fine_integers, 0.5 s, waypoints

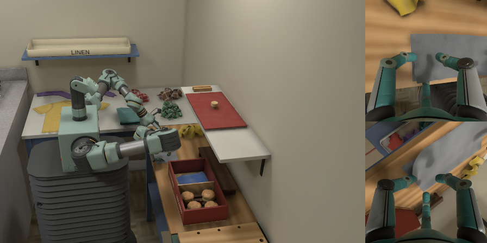R 432 55 46, 49 36 -79, 65 45 61, 46, tips 0 -31 146, 26 15 146, -27 16 147. L 440 269 47, 54 -18 -82, 37 -82 43, 45, tips 0 31 147, 27 -15 146, -26 -16 146. Base. Camera 127 -1540 1156, 22 85 -49, 97 -22 4
43157,5461,4565,12600,24205,8268,4560,0,-3109,14626,2641,1524,14626,-2659,1558,14657,44017,26902,4660,26257,7024,7051,4530,0,3081,14681,2651,-1547,14629,-2617,-1554,14616,0,0,0

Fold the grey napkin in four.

40255,1409,5263,17334,24393,9001,4513,0,-3175,14614,2667,1523,14632,-2685,1562,14654,40334,27533,4325,28180,6292,3990,4513,0,3085,14620,2674,-1570,14652,-2675,-1566,14660,-2,-13,-4
